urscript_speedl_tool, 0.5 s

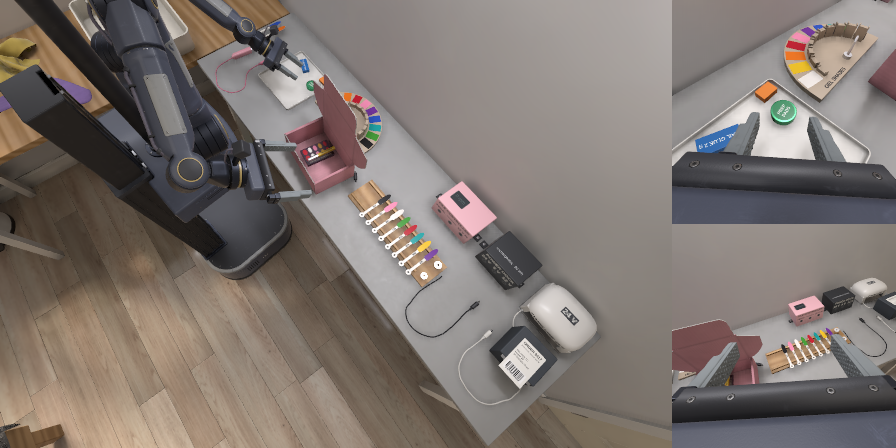R -82 634 357, 85 45 28, 31 3 -95, 110. L -148 990 996, 79 57 -23, -27 -1 -96, 57. Base. Camera 1063, 0 94 34, 100 0 0

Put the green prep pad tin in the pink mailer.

speedl(in_tool([0.000, 0.000, 0.001, 0.00, 0.00, 0.00]), a=5) # right
rq_move(0) # right
speedl(in_tool([-0.015, 0.001, 0.091, 0.00, 0.00, 0.00]), a=5) # left
rq_move(122) # left
set_base([0.000, 0.000, 0.000])
